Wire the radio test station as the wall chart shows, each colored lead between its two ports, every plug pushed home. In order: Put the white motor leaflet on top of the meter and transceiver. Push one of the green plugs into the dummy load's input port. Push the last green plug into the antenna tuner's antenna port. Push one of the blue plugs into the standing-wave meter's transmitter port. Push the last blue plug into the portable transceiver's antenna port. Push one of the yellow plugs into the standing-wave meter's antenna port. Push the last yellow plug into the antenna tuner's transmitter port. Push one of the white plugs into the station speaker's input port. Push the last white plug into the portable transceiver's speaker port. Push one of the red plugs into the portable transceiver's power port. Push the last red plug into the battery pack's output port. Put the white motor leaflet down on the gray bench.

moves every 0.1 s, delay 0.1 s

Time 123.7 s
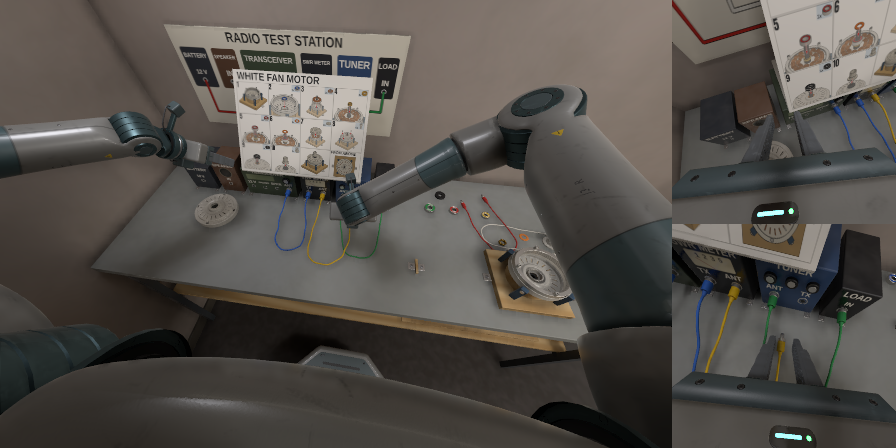C554 R512657371504583555600500493031e578551332 L409617398522575563595500467037e343544292

R500523499
R501517499
hold
hold
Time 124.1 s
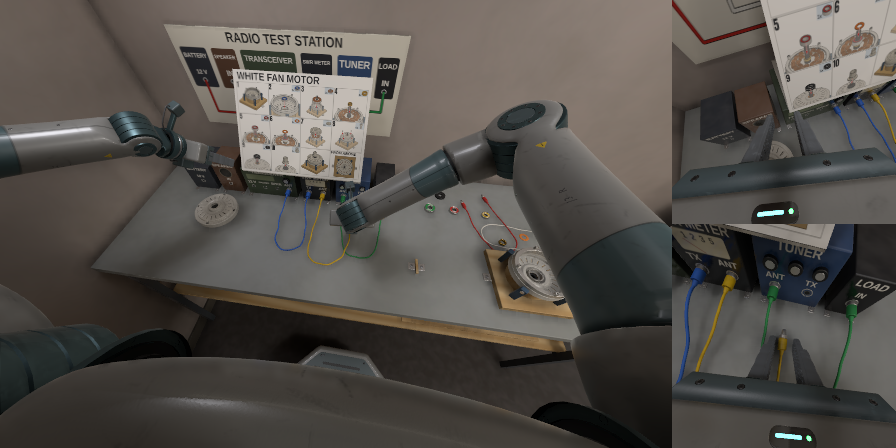C554 R512663371504583555600500493031e577556332 L409617398522575563595500467037e344544292

hold
hold
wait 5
R501499500500500500469
hold
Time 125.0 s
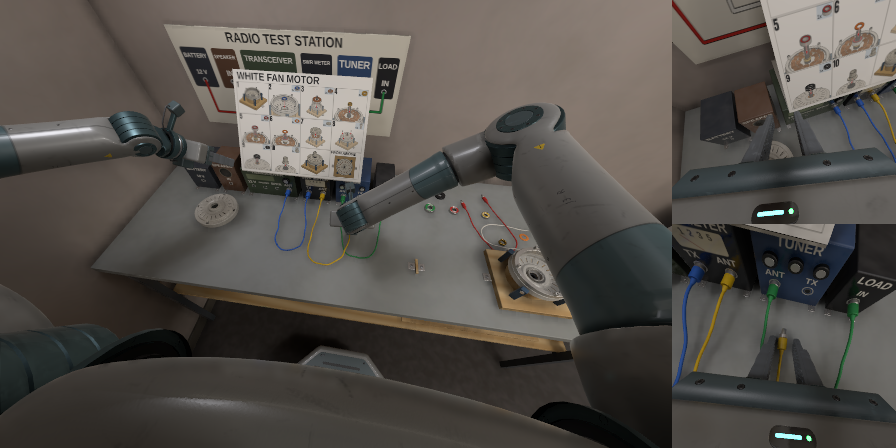C554 R512664371504583555600500493019e577556332 L409617398522575563595500467037e344544292

hold
hold
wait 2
R501489499
R503480502501501500500e503486500
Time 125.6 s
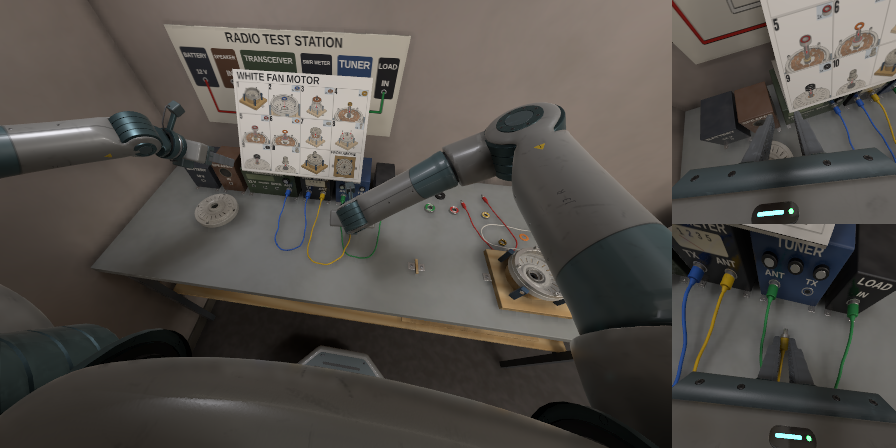C554 R512663371504583555600500493015e577556332 L409617398522575563595500467037e344544292

R511473510502504500500e507479500
R519473517502507500500e510480499
R521481523502507500500e509488499
R518489523502506500500e507494499
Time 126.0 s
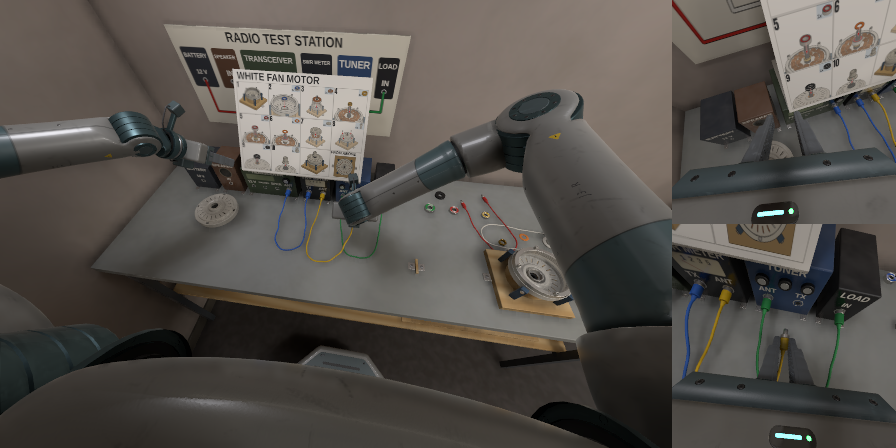C554 R516656375507582556599500488015e580550331 L409618398522575563595500467037e344544292

R512496517e503500499
R506498510e500501500
Re499501500
hold
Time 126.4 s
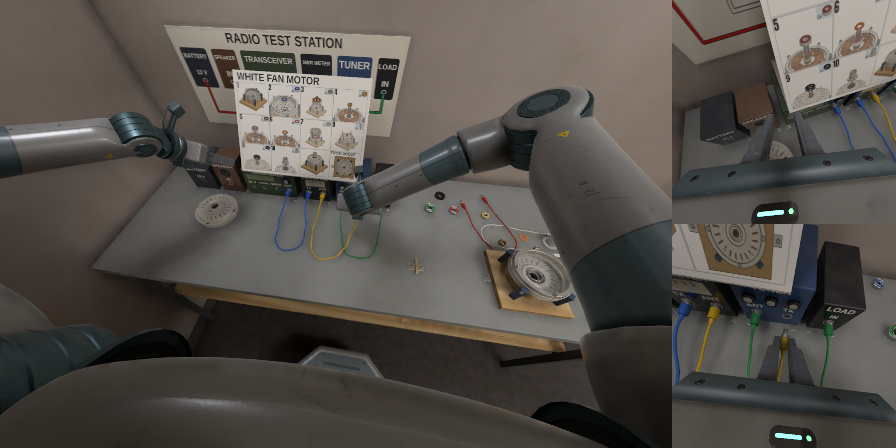C554 R518655380509582557599500485015e581550331 L409618398522575563595500467037e344544292

hold
hold
R502499507499500501500
R503500515497500501500
R503500518
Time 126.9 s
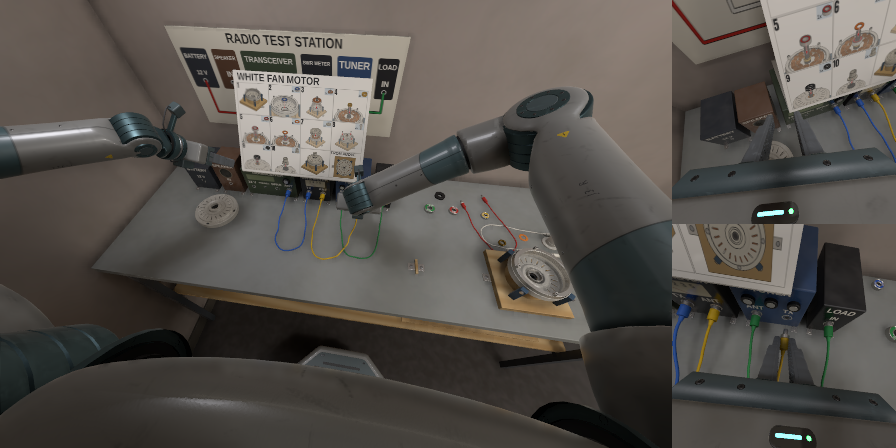C554 R519656382508582556599500485015e581550331 L409618398522575563595500467037e344544292

R503499516
R502499512
R502498510e498500501
R502499509e495499501
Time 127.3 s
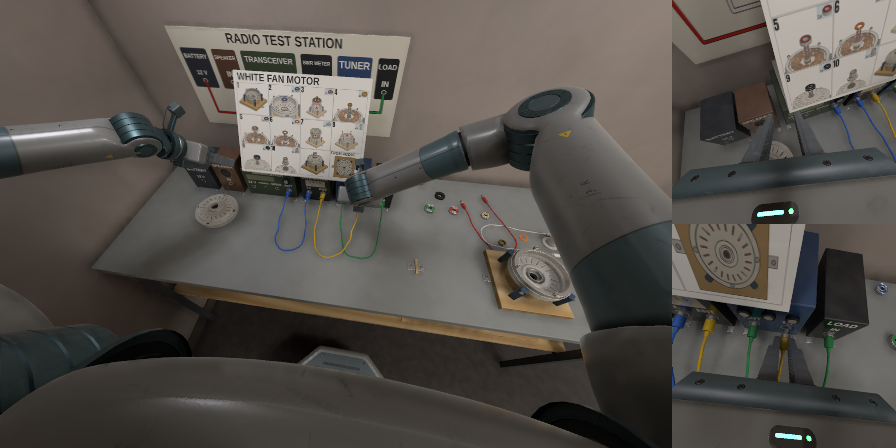C554 R519656386508583555599500485015e581550331 L409618398522575563595500467037e344544292

R502499508
R502499506
hold
R502499505
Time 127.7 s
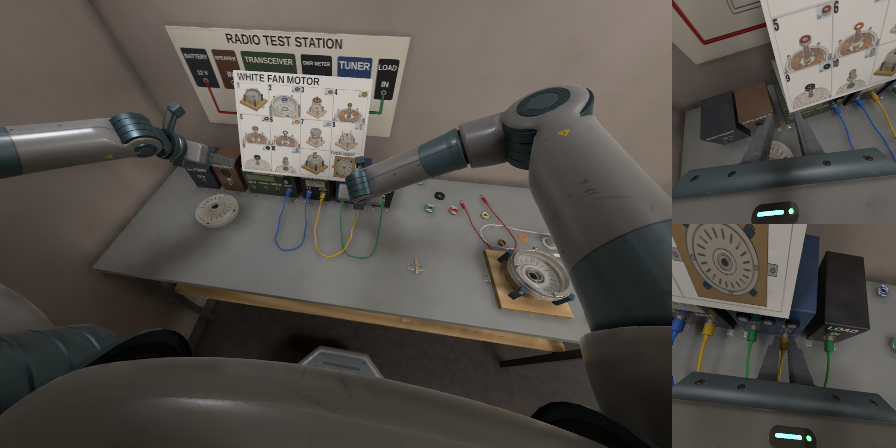C554 R519656388508584554599500485015e580549332 L409618399522575563595500467037e344544292

hold
hold
R502499506
R503499510
R503499513
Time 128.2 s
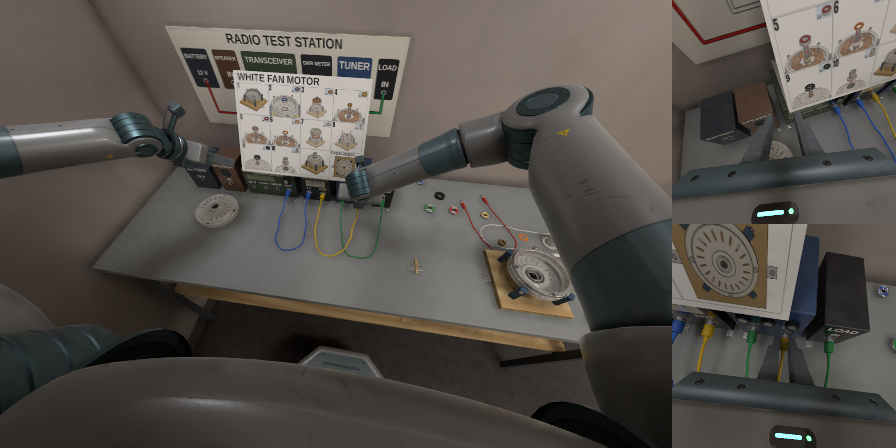C554 R519656389508584554599500485015e580549332 L409618399522575563595500467037e344544292

R504499515
R504499515
hold
R503499508
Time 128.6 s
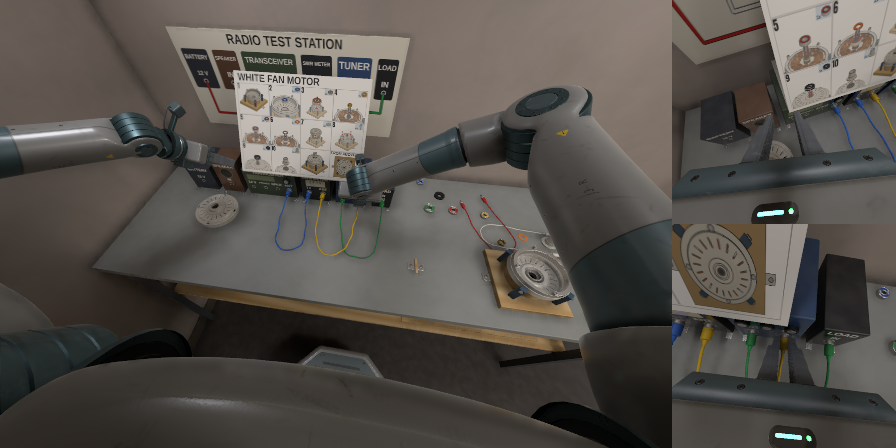C554 R520656391508584553599500485015e580550332 L409618399522575563595500467037e344544293

R502499505
R502499502
R501499499
R501499497
R500499496
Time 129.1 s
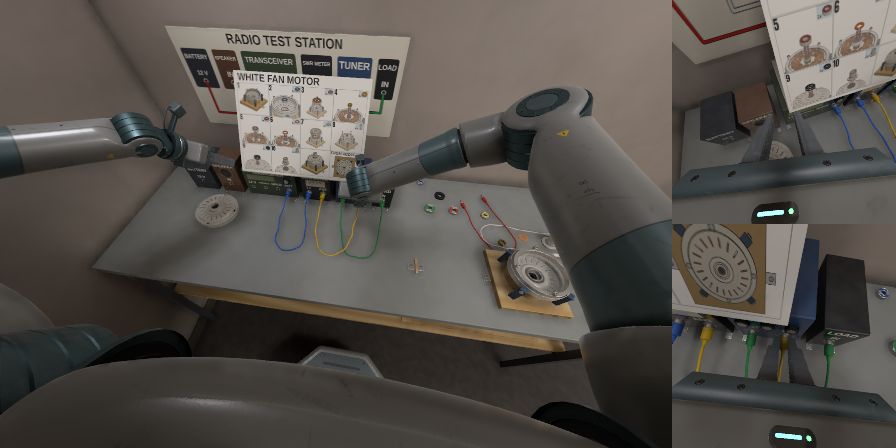C554 R520656390508584554599500485015e581550331 L409618399522575563595500467037e344544292

hold
hold
hold
R500499496500500500522 L511493495500503500500
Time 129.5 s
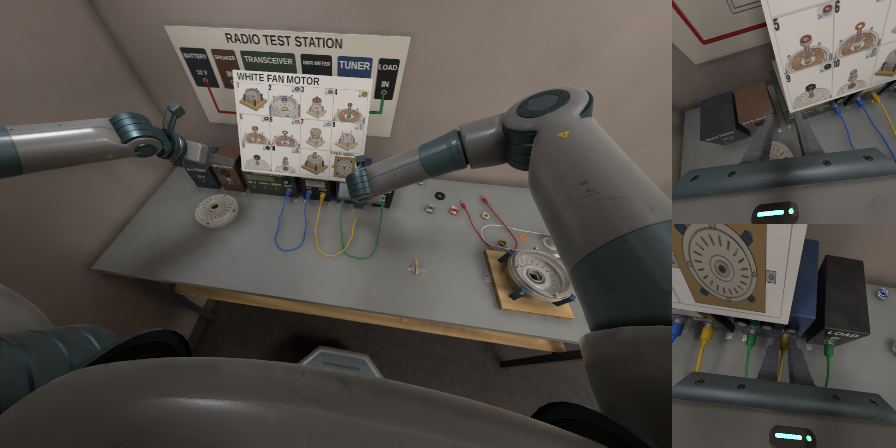C554 R520656389508583555599500485015e581550331 L409618398522575563595500467037e343544291

L523488492499506501500
L542483488498510501500
R501497498 L557482484497513501500
R501490494e499492500 L569485481497516502500
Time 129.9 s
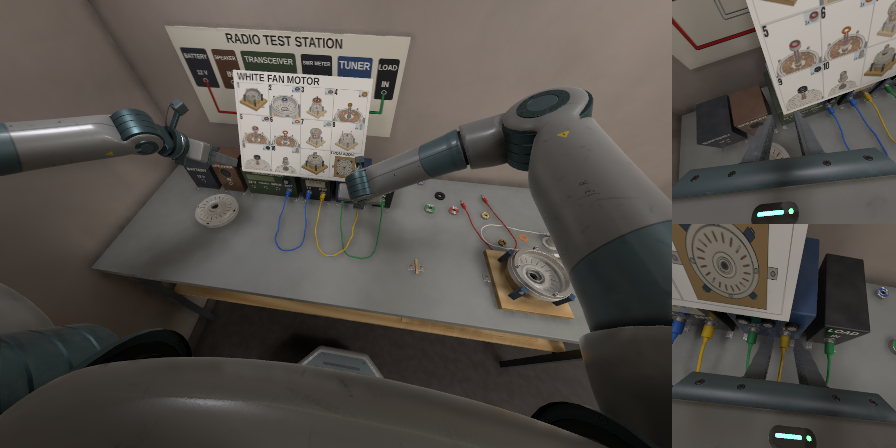C554 R520656389508583555599500485037e581550331 L417615396525576561592500462037e345542295

R501480488e503484499 L574489479496518502500
R505468482e509473497 L577493478497519502500
R513459478e520466493 L578496477496519502500
R528455479501499500500e533463488 L578498476497520502500
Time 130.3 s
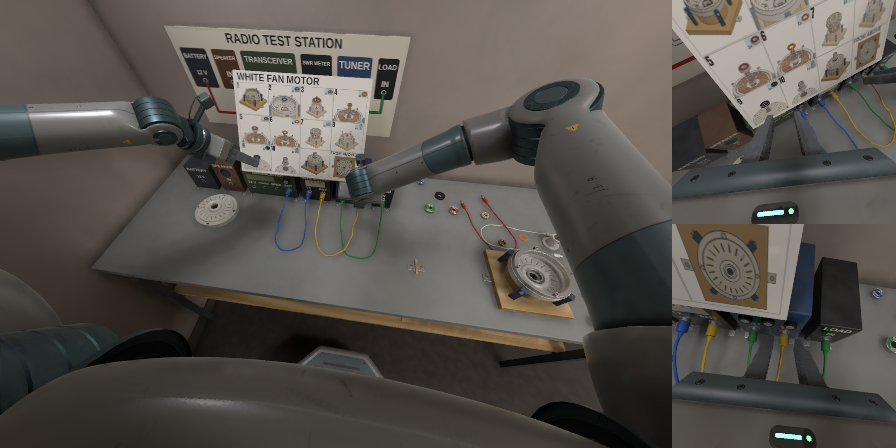C554 R520650385508583555599500485037e583543330 L439612391534578552584501445037e352538305

R544454482501498500500e548461481 L578499476497520502500
R556456485501498500500e557462475 L578499476497520503500
R562458487502497500500e560465470 L579500476497519503500
R565461487502497500500e567476464 L579499476497519503500
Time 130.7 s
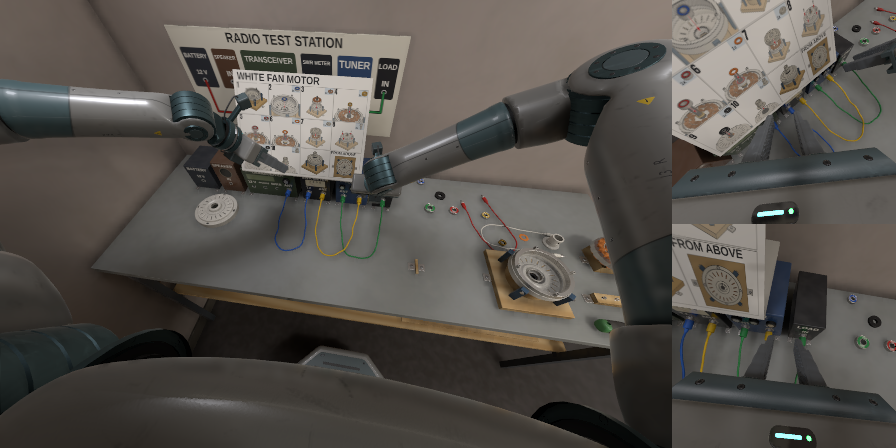C554 R533636380507582556599501487037e599531324 L462611384541581542571501429037e364533319

R567465487502497500500e573488458 L578500476497519503500
R570470486502497500500e573493453 L577500476497520503500
R572475486502497500500e573503448 L577500476497520503500
R573479485503497499500e570507444 L577499477498520503500
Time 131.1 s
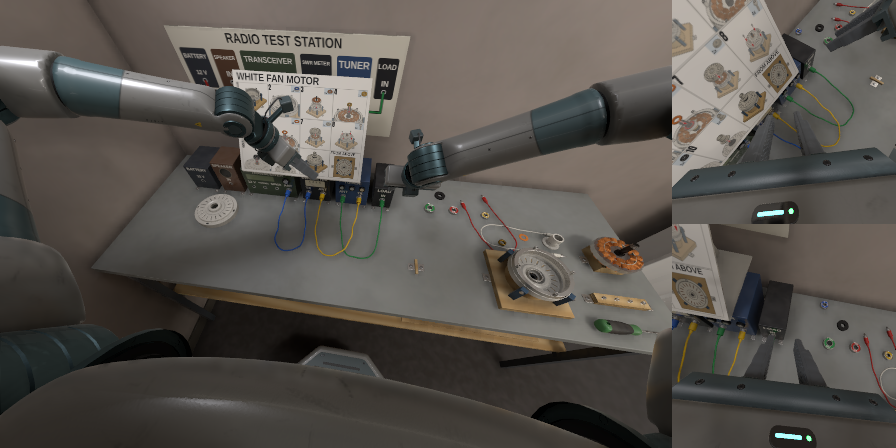C554 R553626377505581558600501490037e621527310 L486612377546584530555500416037e380529332

R574483485503497499500e568511439 L576500477498519503500
R575485485503497499500e565518434 L576500477499519504500
R575486485503497500500 L575500476499519504500
R575487485 L575499476499519504500
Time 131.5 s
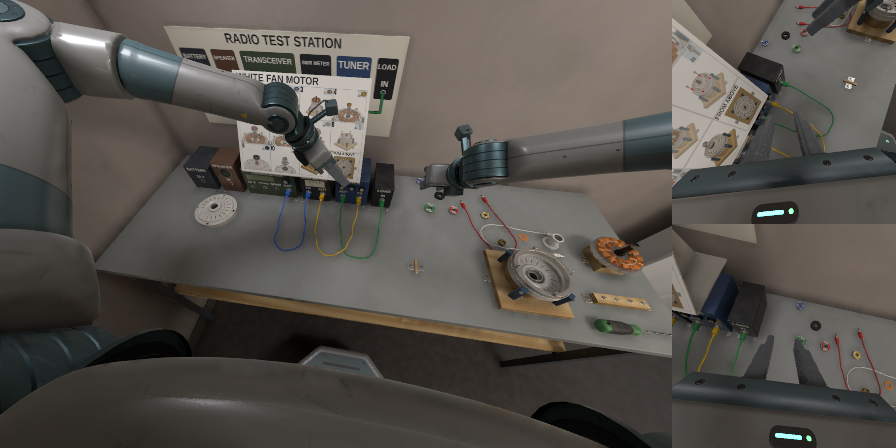C554 R575620372503579561600500494037e642532290 L509612370547586519536500407037e401526342

R574487485503497500500e547518427 L575499476499519504500
R573487485e540518429 L575499477499520503500
R574487486503497499500e535515428 L574500477499520503500
R574487486503497499500 L574501477499519503500
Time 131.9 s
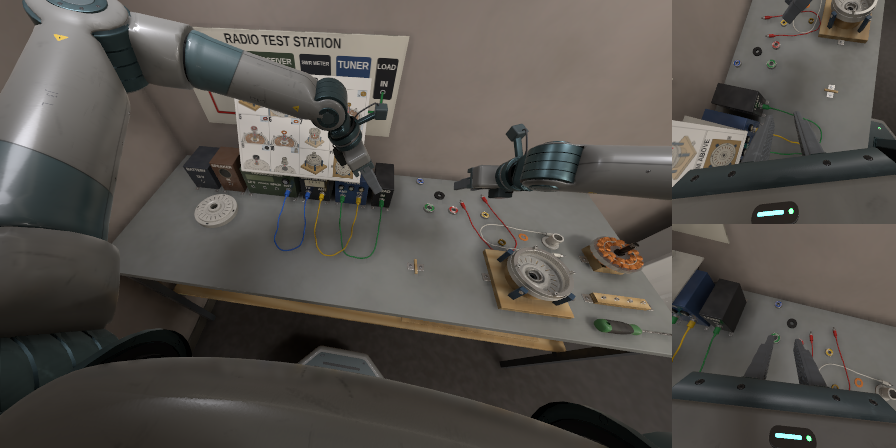C554 R598617368501578563600501497037e656537267 L532612364546588508516500401037e423527348

R573487486503497500500e524517432 L573503477500519503500
R572487485503497500500 L571506478500519504500
R570487486503497500500 L569508479501518503500
R562488488 L560512481500516503500
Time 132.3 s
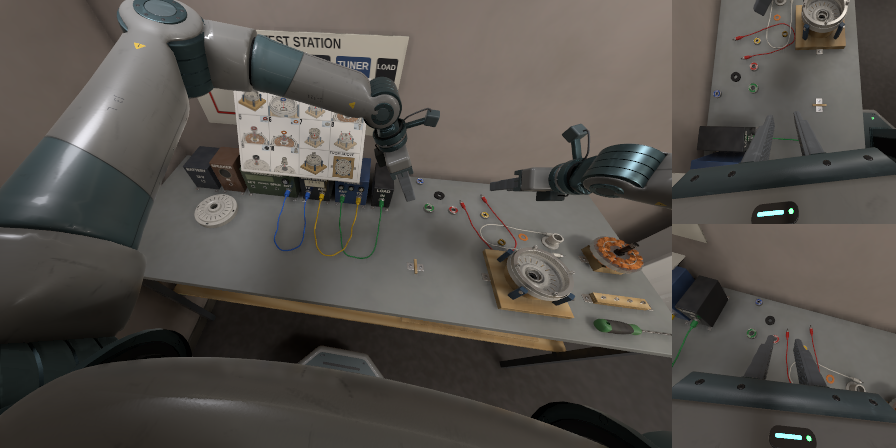C554 R620613364499576565600501500037e662542246 L554614357543590498496500400037e446531350

R550490490502498499500 L548512484501513502500
R532493493 L530509490
hold
hold
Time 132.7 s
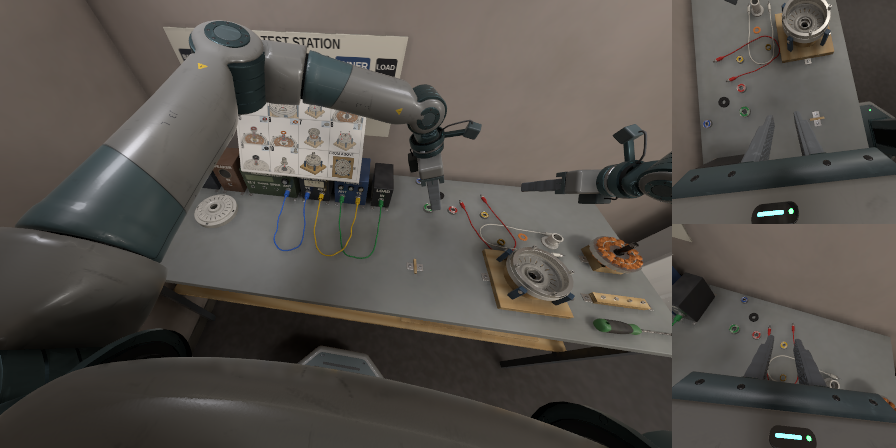C554 R635611362498575566600501502037e663544237 L568617353540592493482500402037e459536350

L500499498
hold
hold
hold
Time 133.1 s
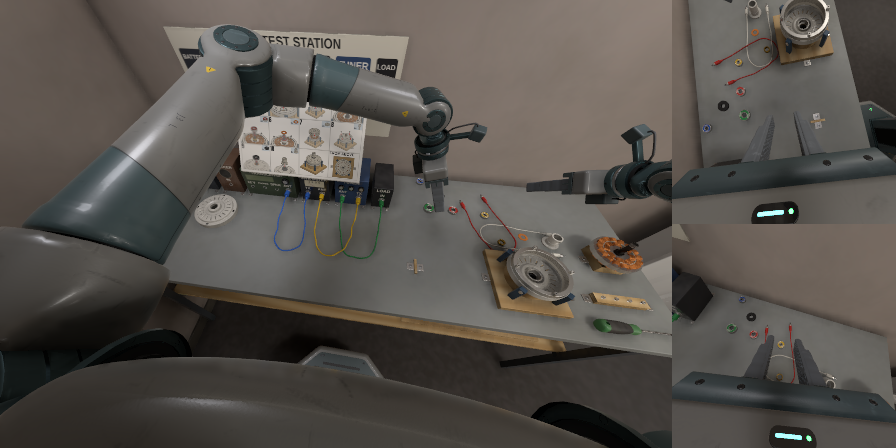C554 R636611361498575566600500502037e664544237 L570618353540591493482500402037e460536349

hold
L498499500
R497498499 L497499500
hold
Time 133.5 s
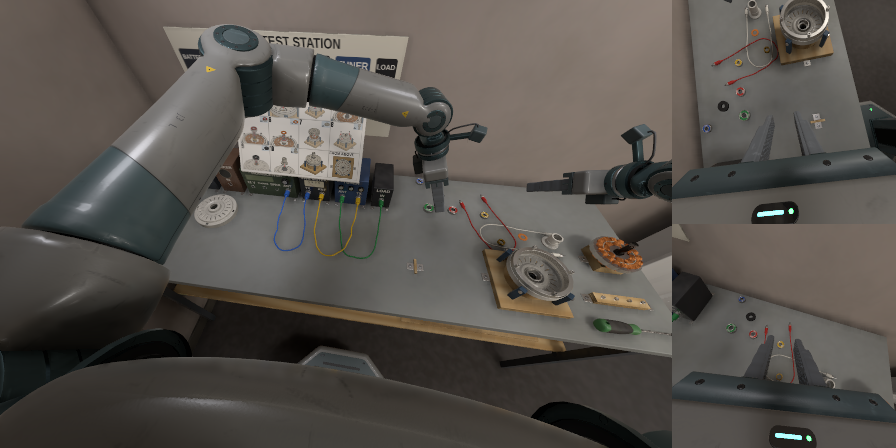C554 R636611361498575566600500502037e663544237 L569618353540591493482500402037e459536349

hold
hold
hold
B500498500
B500493500
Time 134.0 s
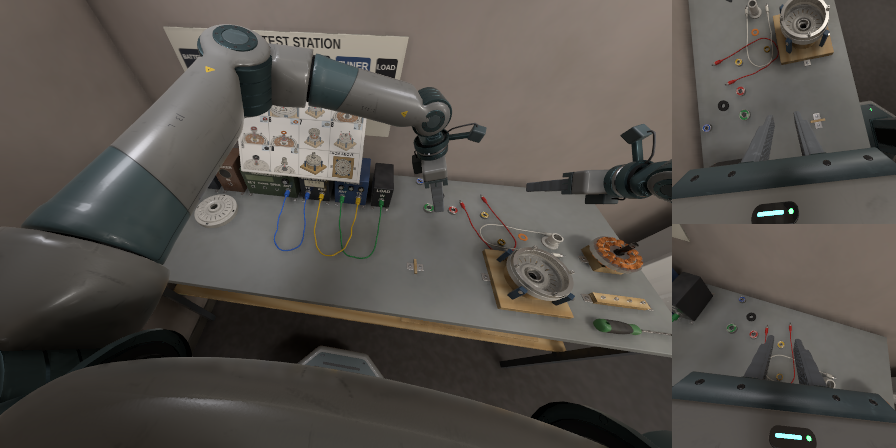C554 R636611361498575566600500502037e664544237 L569618353540591493482500402037e459536349

B500484501
B500475501
B500467501
B500460500
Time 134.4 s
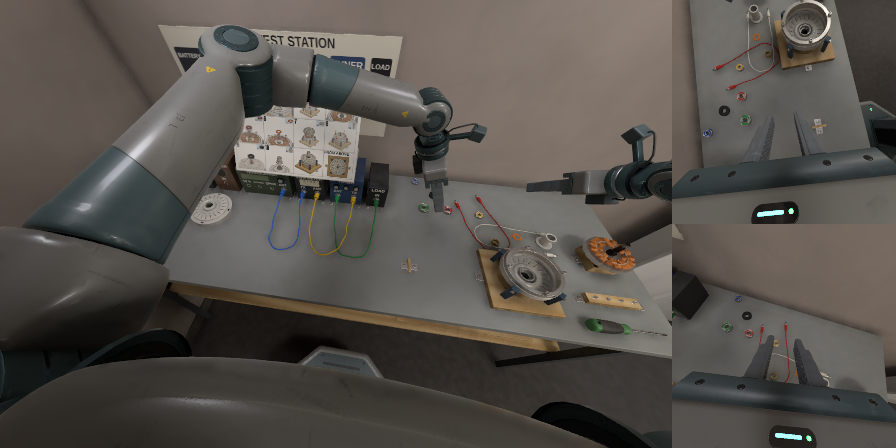C554 R637611361499575566600500502037e664544236 L570618353540591493482500402037e461536349

B501453501
B501447501
B501443501
B500440501
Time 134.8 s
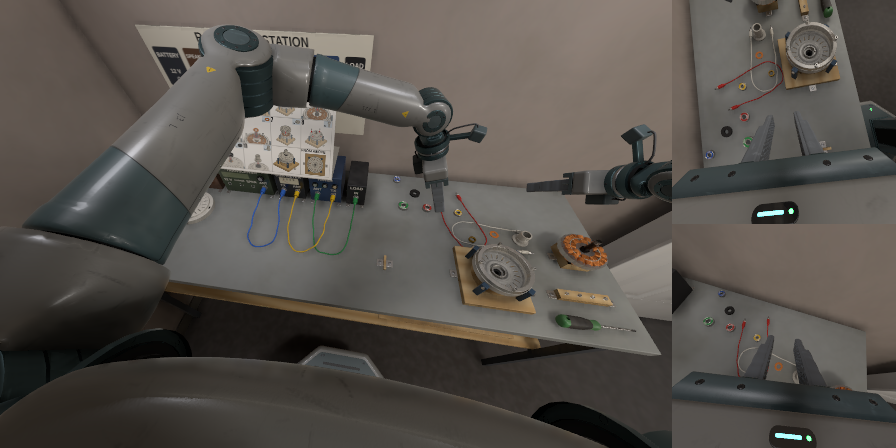C554 R637611361498575566600500502037e664544236 L570618353540591493482500402037e460536349

B501437501
B501436501
B501436501
B500437502
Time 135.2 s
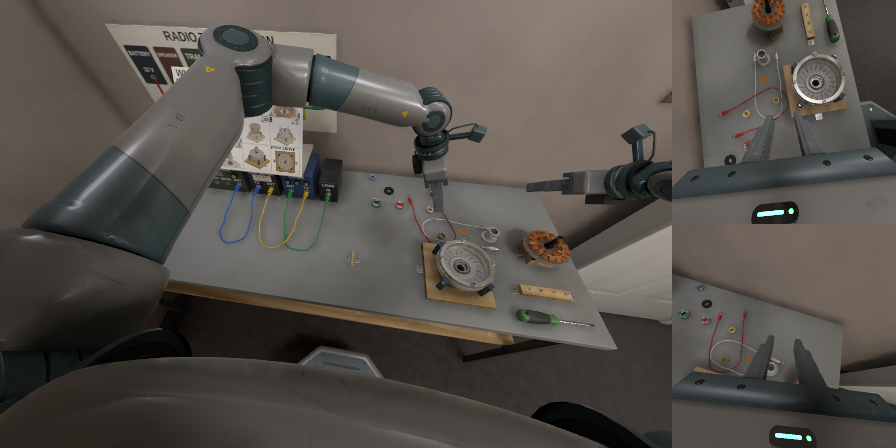C554 R636611361498575566600500502037e663544237 L569618353540591493482500402037e459536349

B501439502
B501443501
B500447501
B500453501
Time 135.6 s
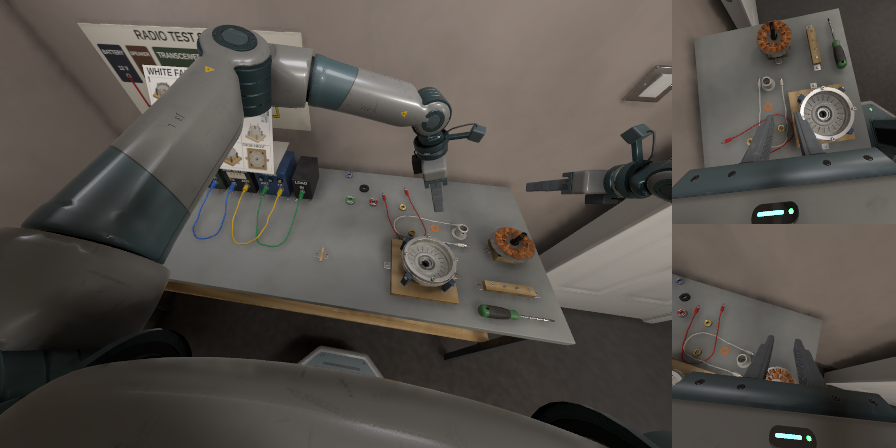C554 R636611361498575566600500502037e663544237 L569618353540592493482500402037e458536349

B500459501
B501467500
B500475500
B500483500
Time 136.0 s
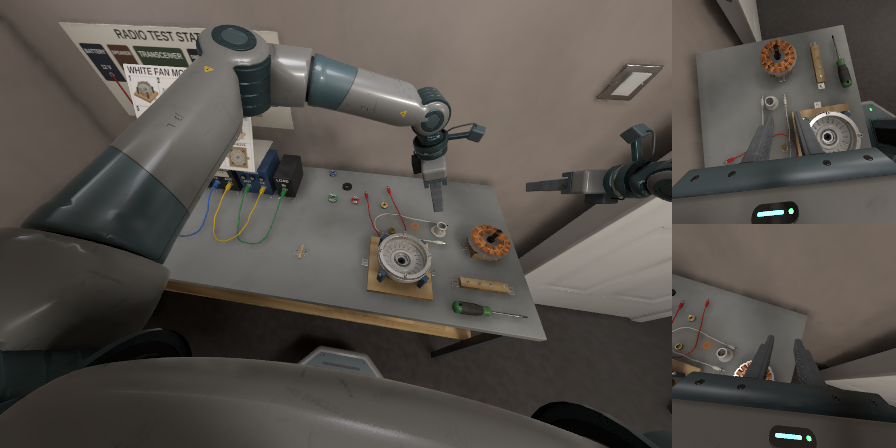C554 R635611361498575566600500502037e662544237 L568618353540592493482500402037e458536350

B500492501
hold
R497498499500500500500
R498499499
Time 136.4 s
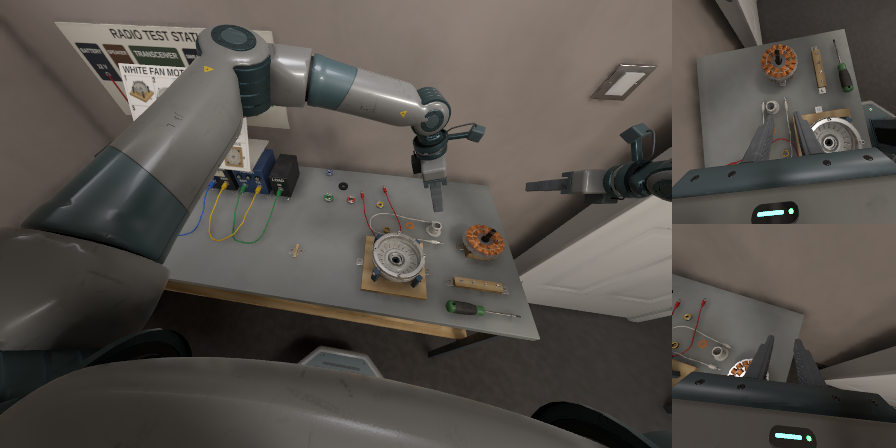C554 R636610361498575566600500502037e663544237 L569618353540591493482500402037e459536349

hold
hold
hold
hold
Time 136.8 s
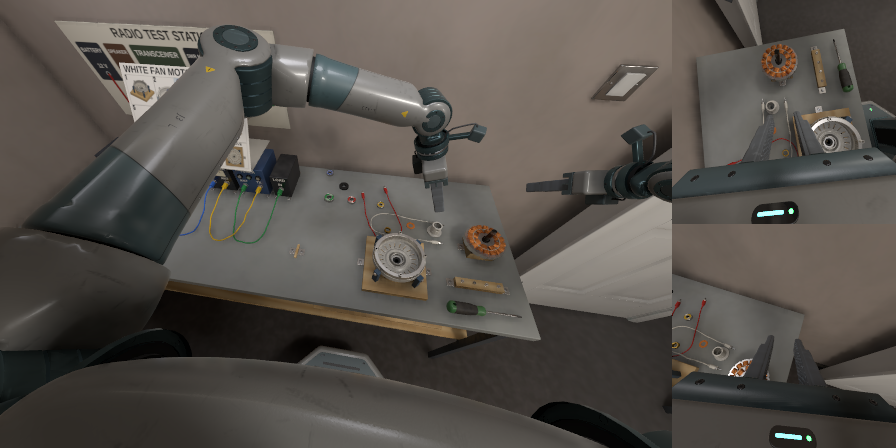C554 R636611361498575566600501502037e663544237 L569618353540591493482500402037e459536349

hold
hold
hold
hold
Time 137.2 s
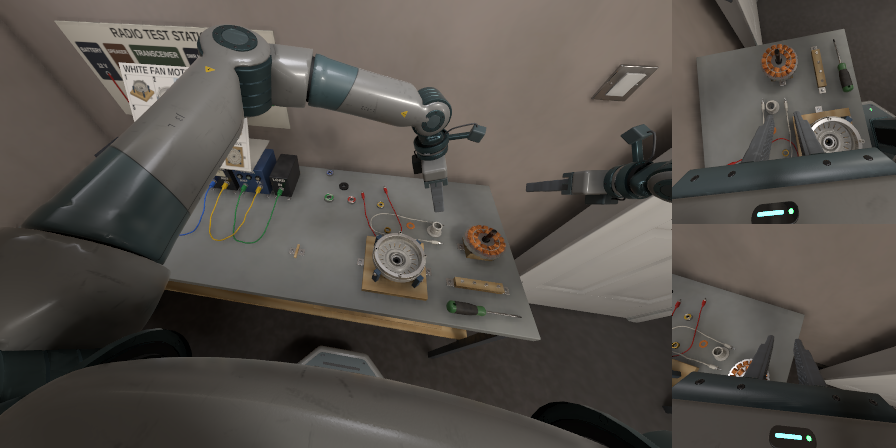C554 R636611361498575566600500502037e664544237 L569618353540591493482500402037e459536349

hold
Le498517502
Le498532504
Re500500504 Le495542503
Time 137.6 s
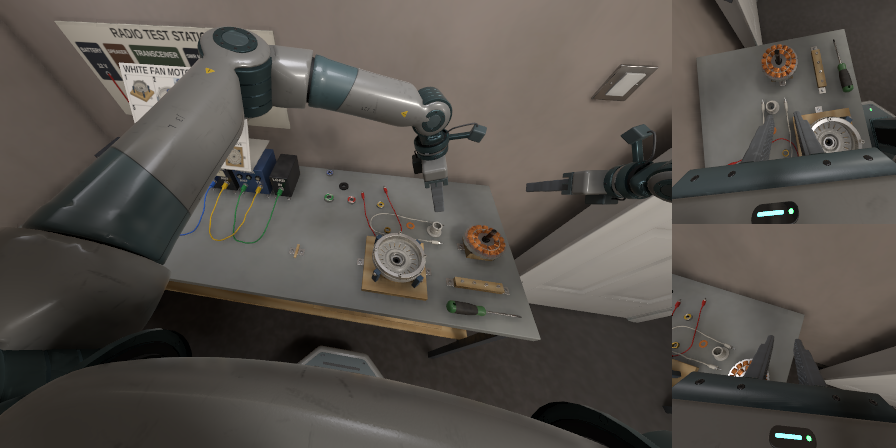C554 R636611361498575566600501502037e663544237 L569618353540591493482500402037e458539350

Re500500502 Le496546503
Le499546501
Le500546499
hold
